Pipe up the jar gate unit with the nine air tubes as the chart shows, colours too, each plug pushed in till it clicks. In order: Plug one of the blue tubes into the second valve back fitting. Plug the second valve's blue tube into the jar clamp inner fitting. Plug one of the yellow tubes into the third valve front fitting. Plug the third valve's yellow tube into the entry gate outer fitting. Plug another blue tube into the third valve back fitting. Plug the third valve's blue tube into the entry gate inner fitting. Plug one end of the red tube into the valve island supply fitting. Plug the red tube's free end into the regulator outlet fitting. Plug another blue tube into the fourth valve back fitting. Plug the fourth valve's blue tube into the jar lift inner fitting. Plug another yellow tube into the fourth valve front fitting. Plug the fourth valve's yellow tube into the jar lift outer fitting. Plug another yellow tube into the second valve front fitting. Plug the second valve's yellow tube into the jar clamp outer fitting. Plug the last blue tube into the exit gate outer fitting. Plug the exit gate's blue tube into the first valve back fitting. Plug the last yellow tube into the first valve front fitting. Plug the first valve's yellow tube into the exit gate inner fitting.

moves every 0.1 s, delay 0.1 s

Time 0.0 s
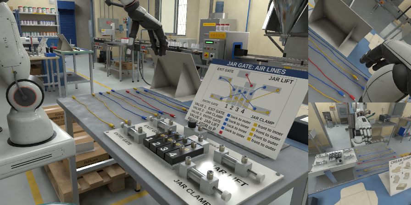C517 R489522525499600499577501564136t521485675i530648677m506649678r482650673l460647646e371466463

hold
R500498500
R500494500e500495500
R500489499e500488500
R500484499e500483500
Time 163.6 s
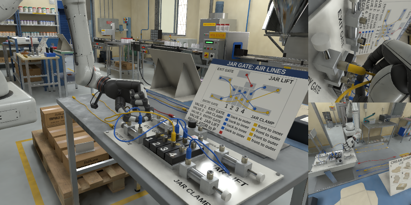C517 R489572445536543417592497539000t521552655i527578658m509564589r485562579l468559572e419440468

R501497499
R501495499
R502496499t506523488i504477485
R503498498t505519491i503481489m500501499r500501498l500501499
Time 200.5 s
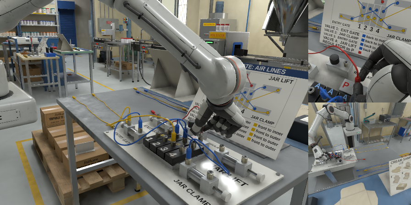C517 R538576430467587537579504561000t527552654i526580657m509564588r486561579l469560572e451465404

Rt502515492i502485492
Rt502516492i502484491
hold
Rt502516491
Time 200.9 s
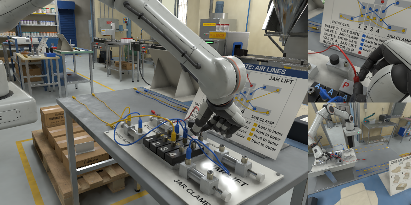C517 R538576431467587537579504562000t527553655i527580657m509564588r486561579l469560572e451465404

hold
hold
R499502500
R499505499
R499507499t501517491i502482490
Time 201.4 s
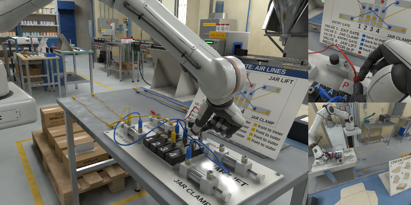C517 R538576431467587537579504561000t527553655i527580657m509564588r486561579l469560572e451465404

R498509499t502520490i503480489
R498510501t501522488i500478486
R498512501t502523487i498477485
R498512500t501523488
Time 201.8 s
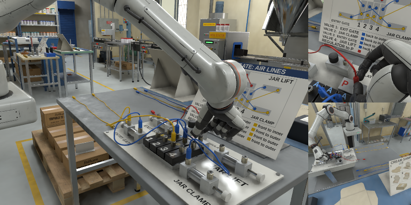C517 R538578430467587538579503561000t527553654i527580657m509564588r486561579l469560572e452467404

R497511500
hold
hold
hold
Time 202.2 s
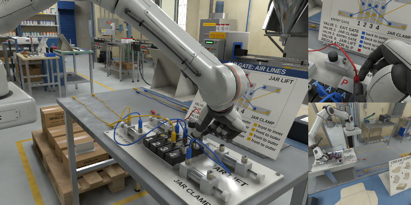C517 R538579430467587538579503561000t527553654i527580657m509564588r486561579l469560572e452468404

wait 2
R498502501
R498498500500500500500
R499496500
R499495500
